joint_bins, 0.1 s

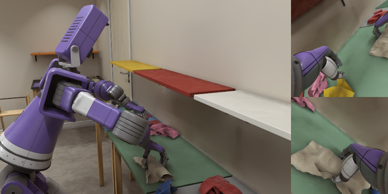R joints 99 58 -105 130 21 -67 88, 430 -161 19, 0 0 -100, 100 6 0, 57, tips 15 6 124, 21 79 125, 4 78 125, -13 76 122. L joints 86 63 -73 135 36 -61 54, 453 130 118, 13 -6 -99, -90 42 -14, 20, tips 15 -29 125, 21 -64 125, 4 -64 125, -13 -65 122. Torso joints 400. Base. Camera 17 -1287 605, 31 93 -22, 95 -32 -2

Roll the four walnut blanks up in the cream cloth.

128 128 128 128 128 128 128 113 128 128 128 128 128 128 128 128 128 128 128 128 128 128 128 128 128 128 128 55 128 128 128 128 128 128 128 128 128 128 128 128 128 128 128 128
